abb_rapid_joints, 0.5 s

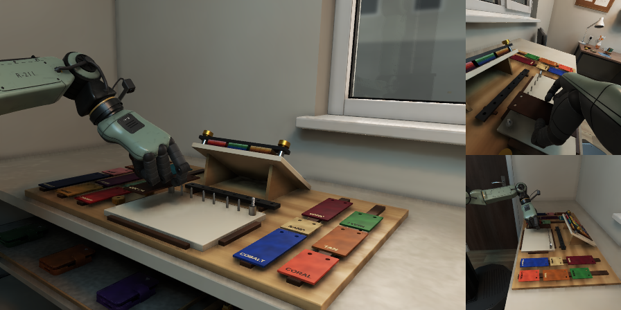R joints 4 -4 102 -41 -87 109, 492 -173 69, 36 -11 -93, -30 -95 0, 29, tips 21 23 131, 22 89 131, 8 53 78, -14 50 69. Torso joints 762. Camera -167 -533 277, 93 31 -20, 32 -95 3
MoveAbsJ [4.2,-4.2,101.7,-40.7,-87.0,109.3], vmax, fine, tool0;
g_MoveTo 28.6;
Set_thumb [21.3,23.3,131.1];
Set_index [21.8,89.0,131.3];
Set_middle [8.1,53.0,78.0];
Set_ring [-13.6,50.2,69.3];
Set_torso [761.8];

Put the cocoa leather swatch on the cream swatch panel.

MoveAbsJ [4.6,-4.8,101.8,-40.9,-86.5,109.3], vmax, fine, tool0;
g_MoveTo 24.4;
Set_thumb [21.2,25.8,130.5];
Set_index [21.9,86.9,131.1];
Set_middle [8.1,52.5,78.6];
Set_ring [-13.5,50.2,69.3];
